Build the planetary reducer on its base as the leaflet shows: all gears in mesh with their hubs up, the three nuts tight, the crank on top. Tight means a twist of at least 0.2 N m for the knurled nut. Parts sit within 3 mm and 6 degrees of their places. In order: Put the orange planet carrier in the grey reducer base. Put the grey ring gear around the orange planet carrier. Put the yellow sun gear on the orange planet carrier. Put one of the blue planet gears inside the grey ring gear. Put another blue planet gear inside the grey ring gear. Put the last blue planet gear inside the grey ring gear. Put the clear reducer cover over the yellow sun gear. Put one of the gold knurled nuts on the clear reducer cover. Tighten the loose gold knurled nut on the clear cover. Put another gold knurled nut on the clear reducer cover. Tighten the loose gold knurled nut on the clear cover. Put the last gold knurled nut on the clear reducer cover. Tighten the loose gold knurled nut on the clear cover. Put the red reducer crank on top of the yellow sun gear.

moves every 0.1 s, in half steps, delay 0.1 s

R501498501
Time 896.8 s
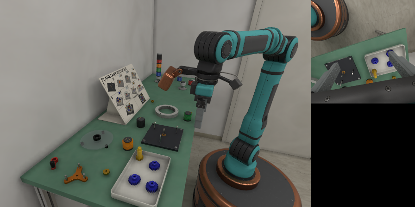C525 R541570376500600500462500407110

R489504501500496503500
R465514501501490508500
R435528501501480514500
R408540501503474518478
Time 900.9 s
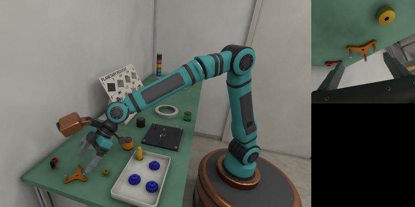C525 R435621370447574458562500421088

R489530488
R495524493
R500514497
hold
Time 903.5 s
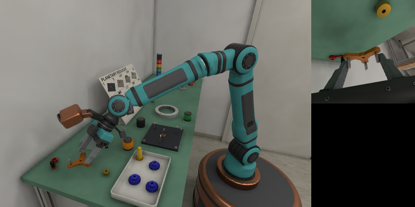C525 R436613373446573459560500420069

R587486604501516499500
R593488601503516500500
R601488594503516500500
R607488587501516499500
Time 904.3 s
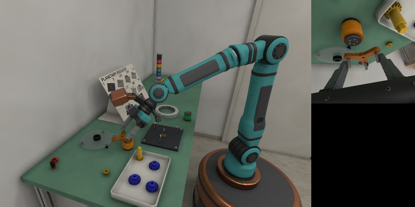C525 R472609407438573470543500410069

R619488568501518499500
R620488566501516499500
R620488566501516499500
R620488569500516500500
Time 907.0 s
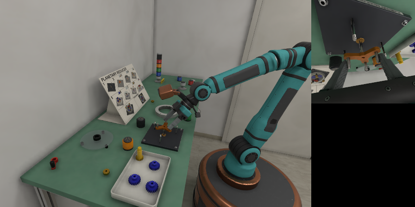C525 R518613434434574485522500403069

R503508500
R503506500
R501504499
hold
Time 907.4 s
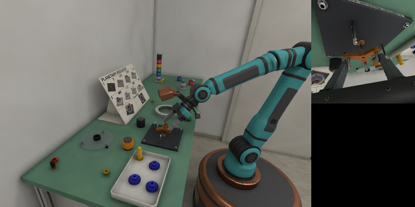C525 R519615434434574485522500402069

R501500499
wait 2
R501510499
R501524499
R501534499
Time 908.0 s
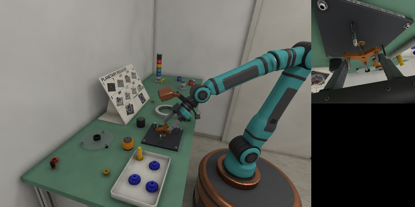C525 R518616434434574485522500402069

R501534499
R501530499
R501522499
R501512499
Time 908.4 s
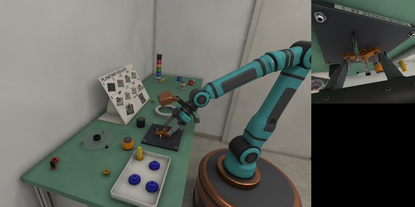C525 R518622434434574485522500402069

hold
hold
hold
R501500499500500500510
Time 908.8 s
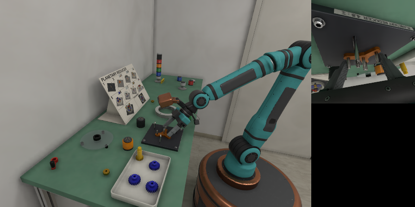C525 R518624434434574485522500402069

R501500499500500500509
hold
hold
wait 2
R503472500
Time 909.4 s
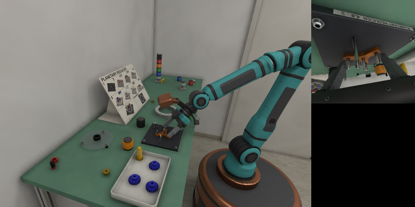C525 R518624434434574485522500402078

R502448504
R503432527500510500500
R500438554499522499500
R499466582500534497500
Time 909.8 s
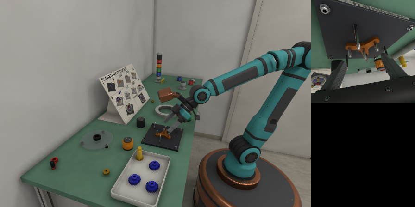C525 R519616436434574487519500402078

R500490599500540497468
R502510609501544496500
R503516612501546496500
R503518612501546496500
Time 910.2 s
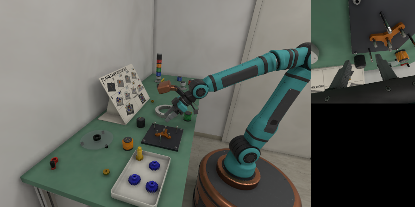C525 R518614454435576502495499400046

R503518612501546496500
R504516605501544496500
R505516597501540496500
R504518583501530496500
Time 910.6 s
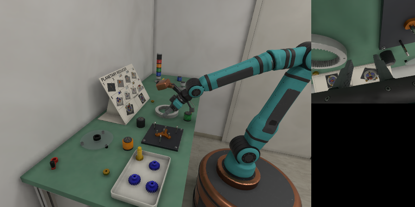C525 R518617470439577517472498404046

R504522571503520497500
R503522551
R502518534
R503510518
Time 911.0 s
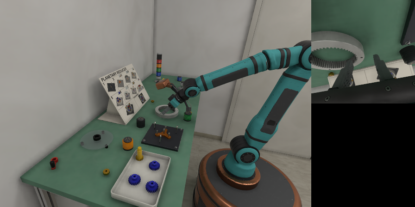C525 R518621483443578525459500409046

hold
hold
hold
R492508503
R483520507
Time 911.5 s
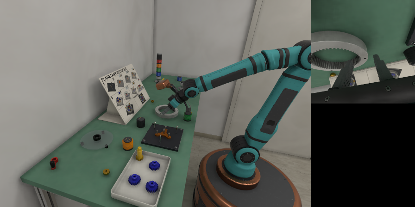C525 R519622486443578526458500409046

R481530507
R488532505
R495524503
R499518501
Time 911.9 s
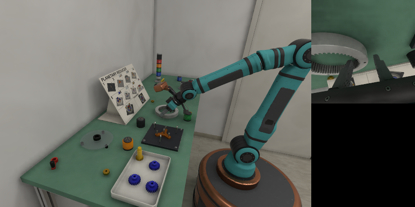C525 R516627487444578526458500409046

hold
hold
hold
R503498500499500501485
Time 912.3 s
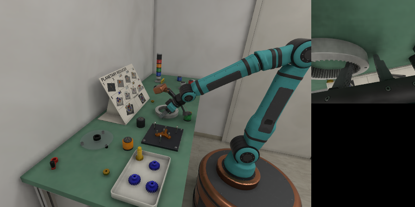C525 R515630487443578526458500409046

hold
hold
hold
hold
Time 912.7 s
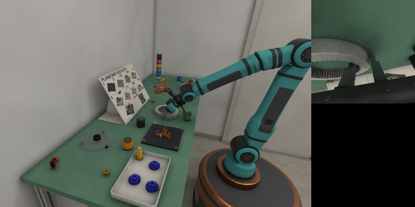C525 R515630487443578526458499409031

R501498499500500500469
hold
hold
hold
R500488500
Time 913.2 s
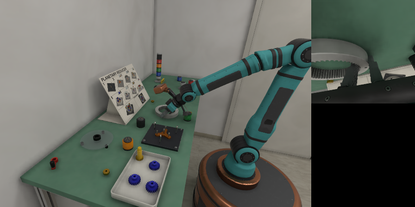C525 R515630487443578526458499409023

R500470500
R501456501
R503454500
R503466500503500500500
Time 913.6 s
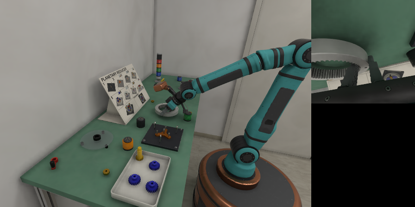C525 R515625487443578525458499409023

hold
R503490500
hold
hold
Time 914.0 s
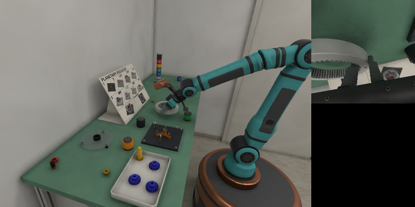C525 R515622487443578526458499409023

hold
R500484484503498500500
R501472466503496500500
R499464432503490500500
R497468404500486500500
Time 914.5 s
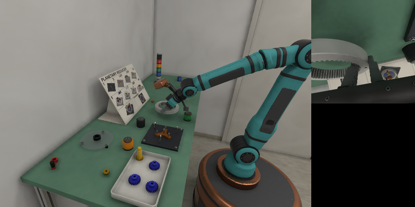C525 R515621486443578526459500409023

R494470386500482500500
R495472376500482500500
R495472373500482500500
R495472373499480499500
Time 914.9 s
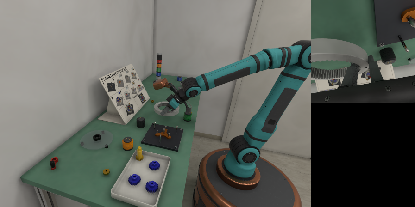C525 R514615467441578521467501406023

R495470373499480499500
R496470374500480500500
R498472373500480500500
R496472374500482500500
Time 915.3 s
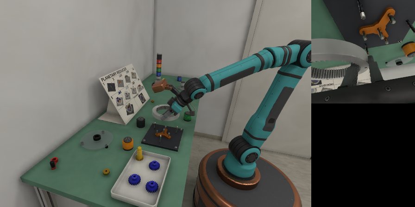C525 R513611444439578514478501403023

R497474383500482500500
R496480395500484500500
R498500424499488501500
R500522452499492499500
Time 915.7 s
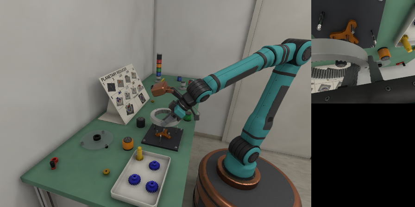C525 R513606424438578508488501401023

R501532477
R502526491500498500500
R503514497
hold
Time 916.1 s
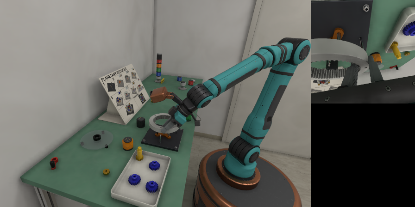C525 R512611417438578505491500400023

hold
hold
R501500501
R501504501
R501508501
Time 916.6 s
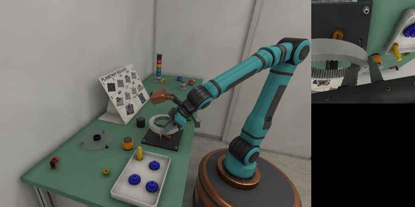C525 R512612417438578505491500400023

R503508500
R503508500
R504506501
R503506503
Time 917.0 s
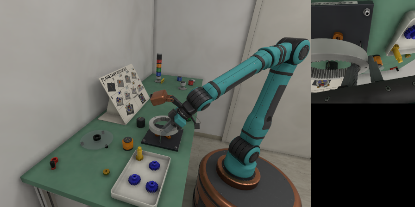C525 R512614417438578505491499400023

R501504501
hold
hold
R503496500
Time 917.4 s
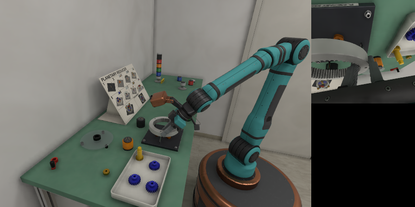C525 R512616417438578505491500400023

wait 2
R503508500
R503520500
R501530501
R501532501
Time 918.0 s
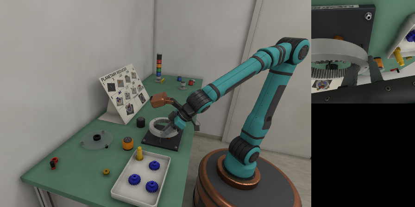C525 R513617417438578505491500400023

R503534500
R503532500
R503526500
R503520500
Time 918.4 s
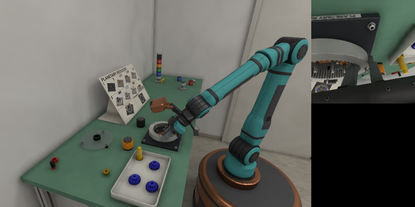C525 R513624417438578505491500400023

hold
hold
hold
R500500500500500500510
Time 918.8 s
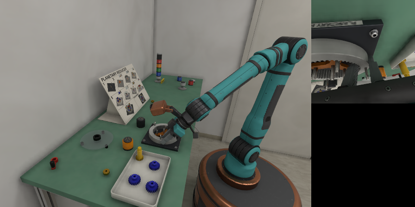C525 R513627417438578505492500400023

R500500500500500500509
hold
hold
hold
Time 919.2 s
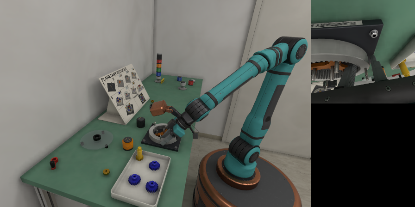C525 R512627417438578505492499400032

hold
R503472500
R501444499
R494416492500492500500
R483410483500484500500
R470430468500472503500
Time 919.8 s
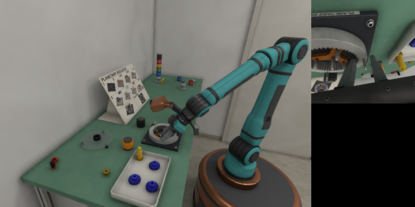C525 R512621417438578505492500400032

R459458456500462503508
R453480450500456503500
R452488449499454501500
R453490448497454503500
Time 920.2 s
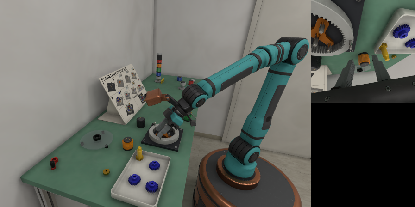C525 R507611411437578494510500400040

R454490449497454503500
R456490450499456504500
R459492456499460504500
R462502458499470501500
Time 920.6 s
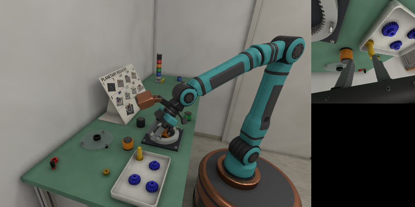C525 R497609401441577475540500408040

R465510461499478501500
R471514469
R479514479
hold
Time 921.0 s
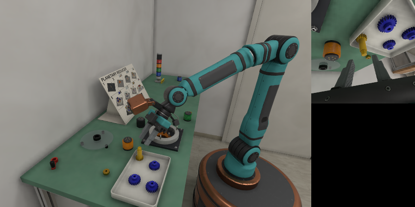C525 R490610394445576466553500416040

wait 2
R503498500
hold
R501500499
R496514496
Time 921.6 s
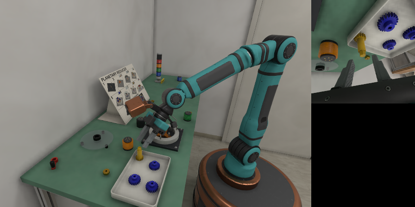C525 R489612392445576465554500416040

R488532492
R485546490
R487548491
R494538495
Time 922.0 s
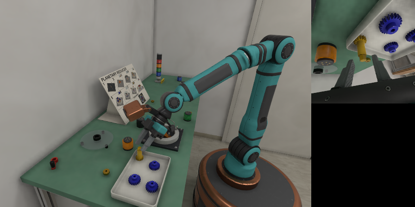C525 R487616391445576465554500416040

R499526499
R501512501
hold
hold
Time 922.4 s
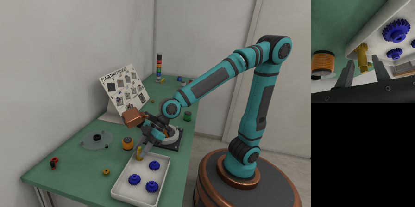C525 R486623390445576465554500416040

R503498500500500500486
hold
hold
hold
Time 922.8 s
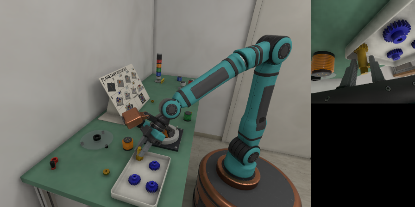C525 R486623390445576465554500416027

R501496501500500500474
hold
hold
hold
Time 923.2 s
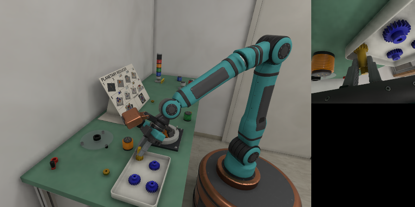C525 R486623390446576465554500416019

R501494501
R503482500
R504468501
R504458501
R503460503
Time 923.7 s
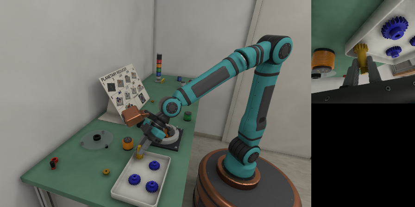C525 R486620390445576465554500416019

R501468501
R500476500
hold
R503492500
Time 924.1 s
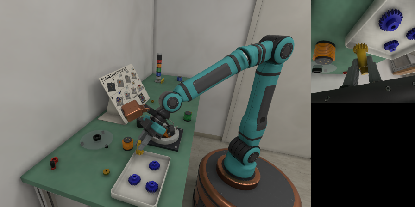C525 R486615390446576465554500416019

hold
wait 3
R503496503
hold
hold
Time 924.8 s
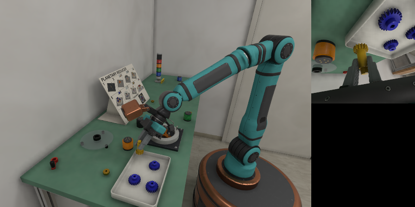C525 R486614390446576465554500416019

R501496501
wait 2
R512482516500504500500
R523468534500512500500
R544458565499524501500
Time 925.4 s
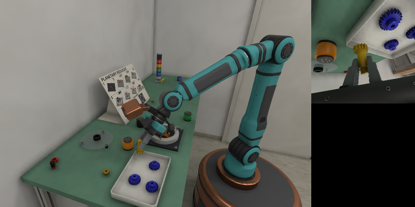C525 R487613392445577466553500415019

R559458590499534501500
R572460606500540500500
R576462613500544500500
R577462616501544501500
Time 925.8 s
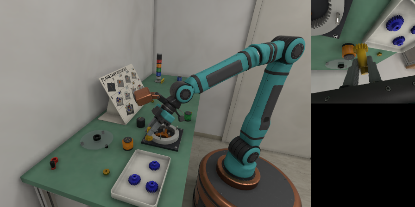C525 R497606407439576477535499406019

R575464614501544501500
R572472609503542500500
R566484598501538499500
R547512568501526499500
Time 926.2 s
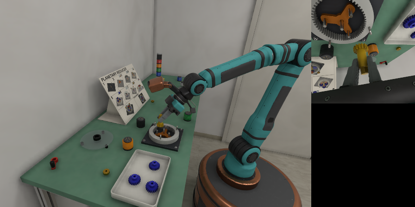C525 R509601427435576493510499400019

R526538537501516501500
R511548515
R504538504
hold
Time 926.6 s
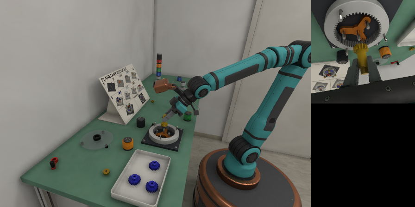C525 R514607434434575500500499400019

R503506500
hold
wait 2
R501502499
R501506499
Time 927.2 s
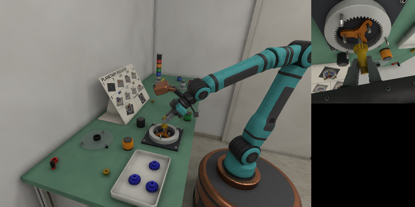C525 R514609434434575500500499400019

R500508500
R501508501
R503508500
R503508500
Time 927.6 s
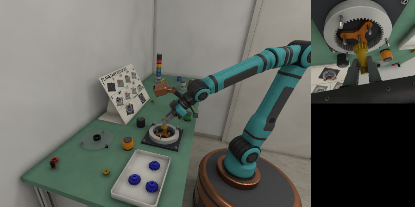C525 R514610434434575500500499400019

R501508499
R500506500
hold
hold
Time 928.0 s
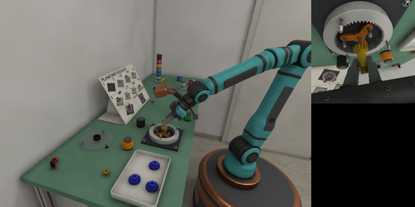C525 R514612434434575499500499400019

hold
R503508500
R503518500
R503526500
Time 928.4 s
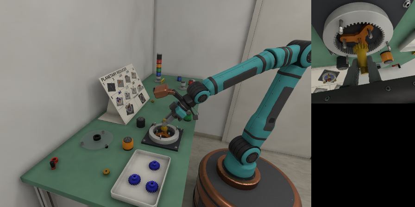C525 R514613434434575499500499400019

R501526501
R501522501
R501516501
hold
